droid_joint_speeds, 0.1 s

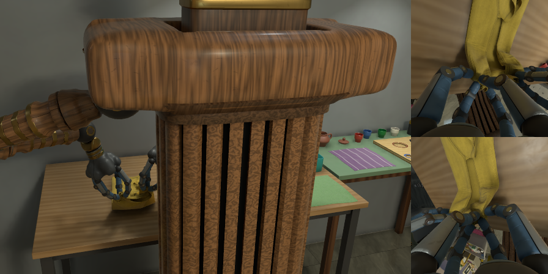R joints 30 73 -112 119 -119 53 65, 479 113 121, 1 45 -89, -86 -45 -24, 1, tips 0 -12 180, 30 0 179, 0 8 177, -30 0 179. L joints 79 72 -115 127 -106 66 17, 467 237 112, 0 -36 -93, 83 -52 20, 1, tips 0 11 179, 33 0 179, 0 -10 178, -32 0 179. Torso joints 409. Base. Camera -889 321 872, 89 -28 -37, -29 -96 3

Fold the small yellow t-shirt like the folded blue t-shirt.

[0.03, 0.06, 0.14, -0.18, 0.35, -0.04, 0.07, 1.00, 0.000, 0.000, 0.000, 0.000, 0.000, 0.000, 0.000, 0.000, 0.000, 0.000, 0.000, 0.000, -0.06, -0.04, 0.23, -0.22, 0.36, 0.02, 0.07, 1.00, 0.000, 0.000, 0.000, 0.000, 0.000, 0.000, 0.000, 0.000, 0.000, 0.000, 0.000, 0.000, 0.003, 0.000, 0.000, 0.00]
